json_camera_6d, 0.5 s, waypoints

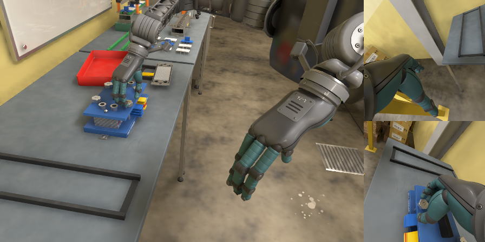R -163 -70 874, -2 83 56, -62 43 -66, 40, tips 14 20 124, 24 74 126, 6 76 126, -10 40 66. L 129 77 443, -5 83 56, 85 -26 46, 96, tips 15 12 123, 21 -106 124, 4 -106 125, -12 -107 122. Base. Camera 533, 5 -83 -56
{"right": {"position": [-0.163, -0.070, 0.874], "rotation": [0.787, 0.361, -0.500, -0.617, 0.430, -0.659], "gripper": 0.040, "thumb": [0.014, 0.020, 0.124], "index": [0.024, 0.074, 0.126], "middle": [0.006, 0.076, 0.126], "ring": [-0.010, 0.040, 0.066]}, "left": {"position": [0.129, 0.077, 0.443], "rotation": [-0.529, -0.499, 0.686, 0.847, -0.259, 0.464], "gripper": 0.096, "thumb": [0.015, 0.012, 0.123], "index": [0.021, -0.106, 0.124], "middle": [0.004, -0.106, 0.125], "ring": [-0.012, -0.107, 0.122]}, "base": [0.000, 0.000, 0.000]}

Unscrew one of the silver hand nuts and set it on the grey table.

{"right": {"position": [-0.164, -0.070, 0.875], "rotation": [0.056, 0.553, -0.831, -0.998, 0.001, -0.067], "gripper": 0.036, "thumb": [0.015, 0.021, 0.125], "index": [0.023, 0.072, 0.125], "middle": [0.007, 0.071, 0.124], "ring": [-0.010, 0.040, 0.066]}, "left": {"position": [0.129, 0.077, 0.443], "rotation": [-0.529, -0.499, 0.686, 0.847, -0.259, 0.465], "gripper": 0.096, "thumb": [0.015, 0.012, 0.123], "index": [0.021, -0.106, 0.124], "middle": [0.004, -0.106, 0.125], "ring": [-0.012, -0.107, 0.122]}, "base": [0.000, 0.000, 0.000]}
